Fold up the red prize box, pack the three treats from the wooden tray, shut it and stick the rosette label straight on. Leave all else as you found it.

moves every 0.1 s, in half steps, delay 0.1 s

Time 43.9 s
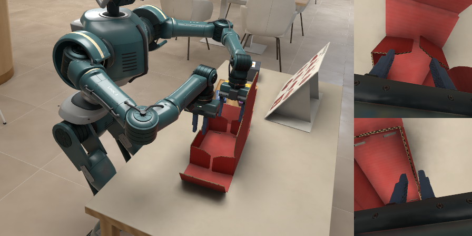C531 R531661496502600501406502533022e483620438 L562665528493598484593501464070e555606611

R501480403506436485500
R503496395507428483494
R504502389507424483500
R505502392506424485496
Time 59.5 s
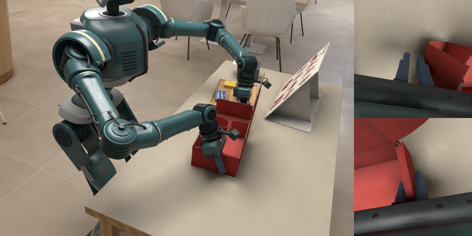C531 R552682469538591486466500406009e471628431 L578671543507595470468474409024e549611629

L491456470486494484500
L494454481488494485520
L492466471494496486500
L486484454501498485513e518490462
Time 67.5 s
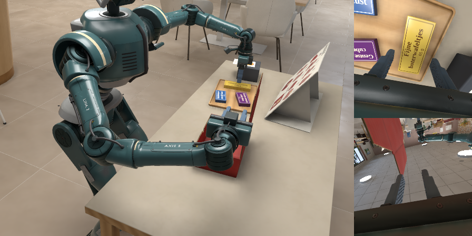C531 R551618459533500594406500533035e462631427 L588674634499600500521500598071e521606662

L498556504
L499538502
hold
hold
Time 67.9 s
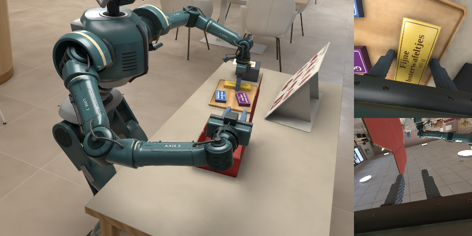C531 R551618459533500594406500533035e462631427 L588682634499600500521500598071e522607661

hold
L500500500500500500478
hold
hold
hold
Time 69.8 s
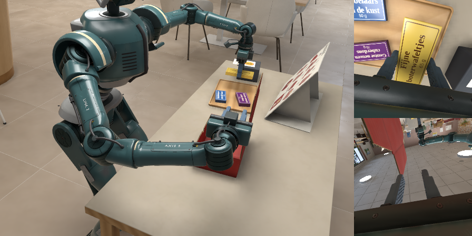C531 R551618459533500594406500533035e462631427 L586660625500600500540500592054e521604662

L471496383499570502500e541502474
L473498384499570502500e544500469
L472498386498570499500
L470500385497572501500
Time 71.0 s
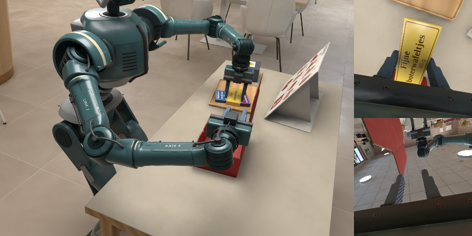C531 R551618459533500594406500533035e462632427 L567658550499600500595501470054e553608620

L463500368
L463498368
L463498368
L465504373
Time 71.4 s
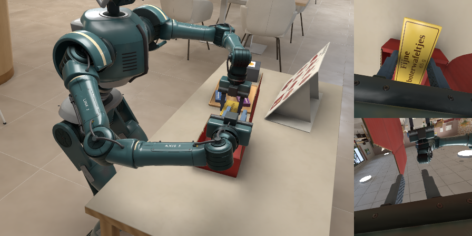C531 R551618459533500594406500533035e462631427 L559658522499600501594501467054e556609593

L469528387
L476556408
L487596448
L496616482
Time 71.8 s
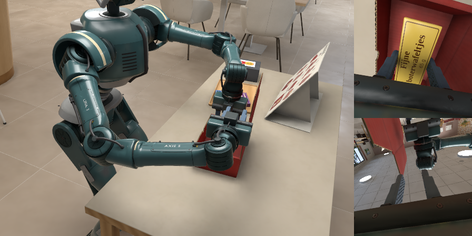C531 R551618459533500594406500533035e462631427 L553666500499600501594501467054e552614574

L499594502498500499500
L500552504498500499515
L501520503
hold
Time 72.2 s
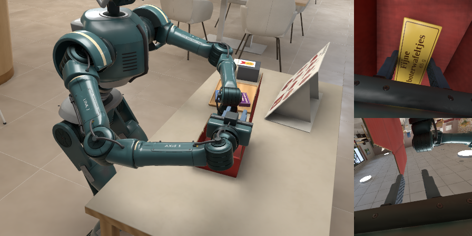C531 R551618459533500594406500533035e462631427 L552682499499600500594501467061e551621574

hold
hold
hold
L500444500
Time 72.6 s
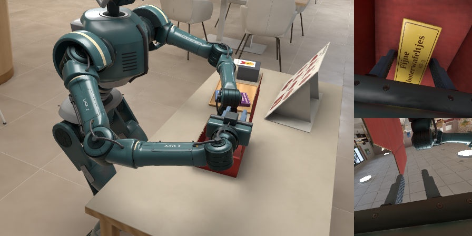C531 R551618459533500594406500533035e462632427 L553683499499600500594501467069e551621574

L503390504
L509374521
L518396548
L531438584
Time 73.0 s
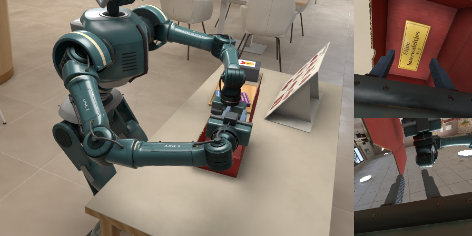C531 R551618459533500594406500533035e462632427 L555660504500600500594500467069e554610579

L538476613
L543498629
L545502630
L545502630
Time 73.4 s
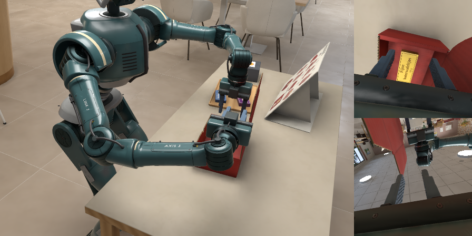C531 R551618459533500594406500533035e462632427 L563657529500600499594500467069e556608604

L543502629502498501500
L544506627502496501500
L546510628502492501500e462494602
L546518628500484500500e457496595
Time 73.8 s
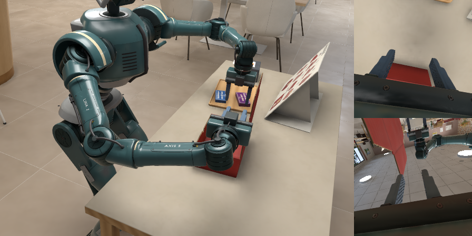C531 R551618459533500594406500533035e462631427 L573658556499600500595500470069e550608628

L545528625500476500497e456496585
Re498502499 L544534622501474498500
L546532623501472498500e452504565
L545534625501470498500e456508554
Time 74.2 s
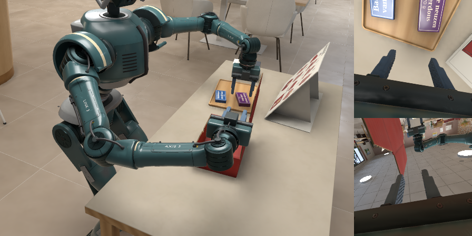C531 R551617459533500594406501533035e462631427 L583664583500600499599500488066e540607645

L543536617502472501500e461502545
L527520573501482498500e479500523
L509506525e490500511
hold
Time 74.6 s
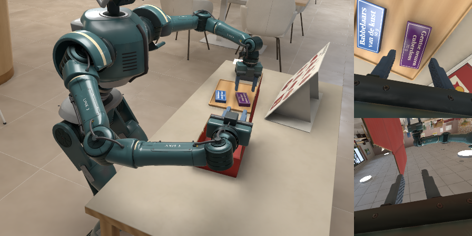C531 R551618459533500594406500533035e462631427 L588669599500600500600500501066e535608651

hold
hold
hold
L503528504
L503556506
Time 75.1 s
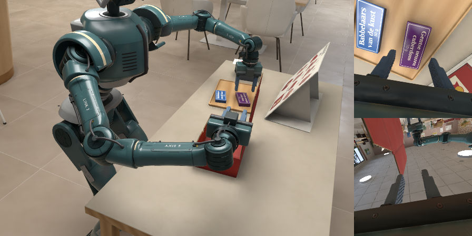C531 R551618459533500594406500533035e462631427 L589669599501600500600499501066e534609651

L502564505
L502548501
L500526500
hold
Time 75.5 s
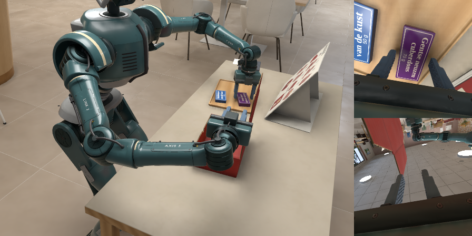C531 R551618459533500594406500533035e462631427 L589681599500600500600500501066e535611650

hold
L500500500500500500478
hold
hold
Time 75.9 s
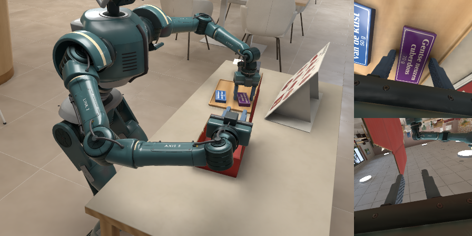C531 R551618459533500594406500533035e462631427 L589681599501600500600499501056e535611650

hold
hold
hold
hold
L500500500500500500490
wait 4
L500448496
L497400485500502500500
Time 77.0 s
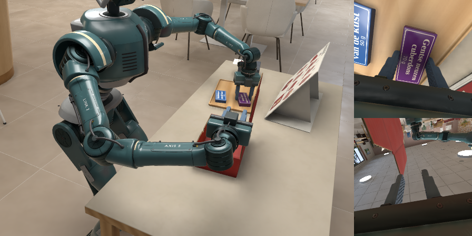C531 R551618459533500594406500533035e462631427 L589681599500600500600500501051e535610650

L483398450500512500500
L468430415501520503500
L460458391501526503500
L456472382500528500500e546492443
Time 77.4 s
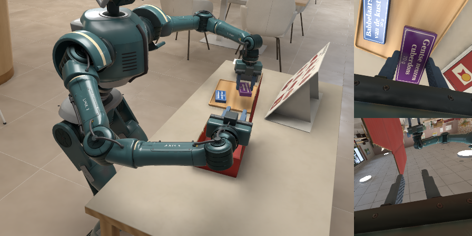C531 R551618459533500594406500533035e462631427 L585662587500600500600500491051e540608645

L453480378500528500500
L455482379500524500500
L457486380499520502500
L457490378497514501500
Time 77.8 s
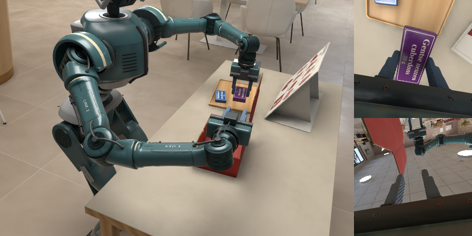C531 R551618459533500594406500533035e462632427 L575658562500600501596500473051e549607629

L457494378498508499500
L457498378
L457500378
L458500377
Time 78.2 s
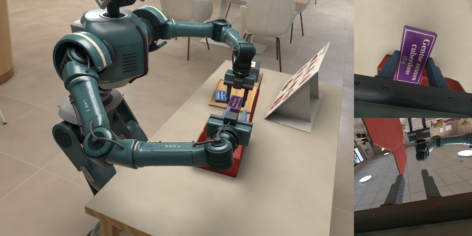C531 R551618459533500594406500533035e462632427 L566657536500600501595500468051e556608607

L460500378
L459502379
L460516387
L466536401
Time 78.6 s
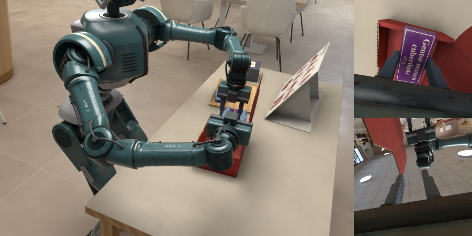C531 R551618459533500594406500533035e462632427 L557657510500600500595500468051e555609582

L481574438
L494600477
L500584500
L501548503500502500513
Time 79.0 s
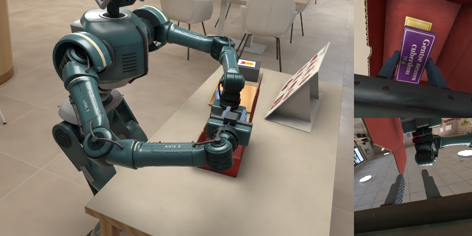C531 R551618459533500594406500533035e462632427 L553673499500600500595500468051e552617574

L501518503
hold
L501502503
hold
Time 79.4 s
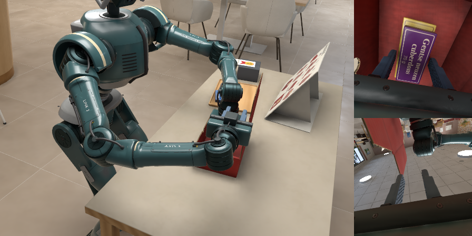C531 R551618459533500594406500533035e462632427 L553677499500600500594500467064e552618574

hold
hold
L500446500
L502398505
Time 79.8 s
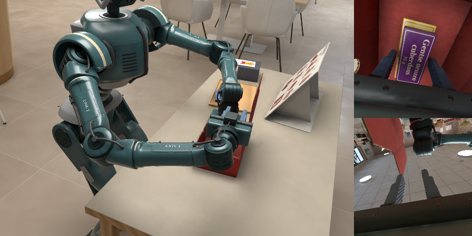C531 R551618459533500594406500533035e462632427 L553674499500600501594500467064e552616574

L507394538
L516430576
L523464607
L525488624
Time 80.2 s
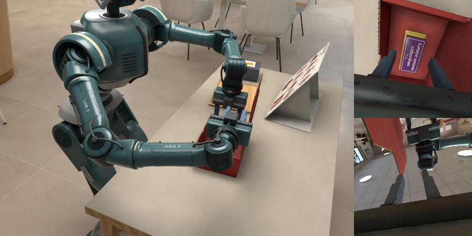C531 R551618459533500594406500533035e462632427 L556657513501600500594499467064e556608588

L525498628
L525500628
L525502628
L524504630501498503500
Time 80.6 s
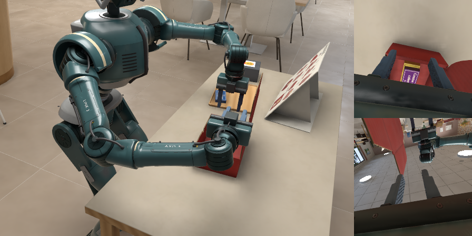C531 R551618459533500594406500533035e462632427 L562657540501600500594499467064e554609614

L519508632501494503500
L513514631500492500500
L504522626500488500500
L499528626502484501500
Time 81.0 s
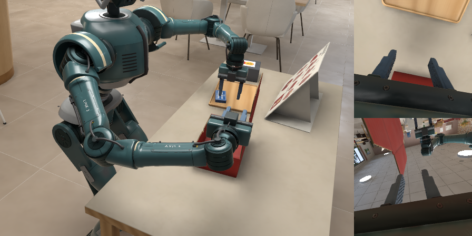C531 R551618459533500594406500533035e462632427 L565660567500600499596499473064e544609639

L497532627502482501500
L495532626500482500500
L494532623500480500500
L493530616502482501500
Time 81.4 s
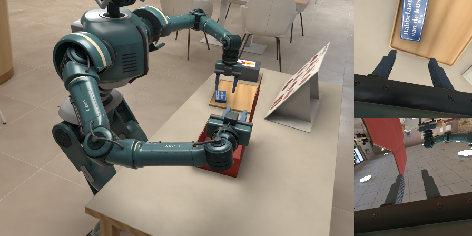C531 R551618459533500594406500533035e462632427 L564667594500600499599499486064e525607659

L495518574502488501500
L500506527
hold
hold
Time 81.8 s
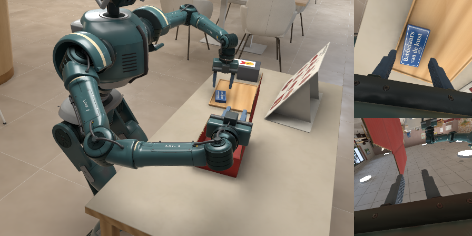C531 R551618459533500594406500533035e462632427 L563669603500600500600500491064e519606663

Re499494502 L501530503500500500503e504492497
L503556504
L502562501
L500550500
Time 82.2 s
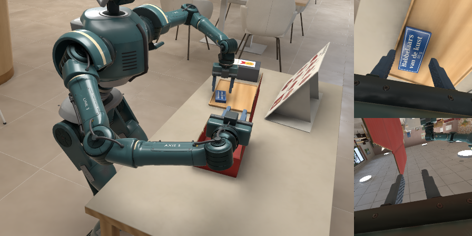C531 R551618459533500594406500533035e462631427 L564678604500600500600500491067e520605662

L500526500
hold
hold
L500500500500500500475
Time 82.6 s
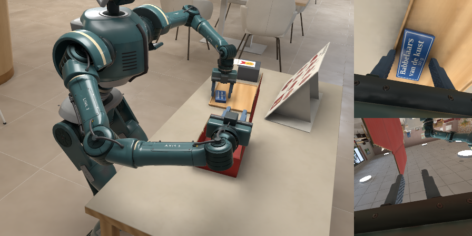C531 R551618459533500594406500533035e462631427 L564681604500600500600500491067e521606662

hold
hold
hold
hold
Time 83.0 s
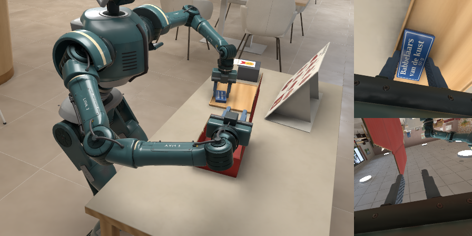C531 R551618459533500594406500533035e462631427 L564681604500600500600500491049e521606662

hold
hold
L500502500501500498490
hold
hold
L500502500500500500500
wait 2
L501446494
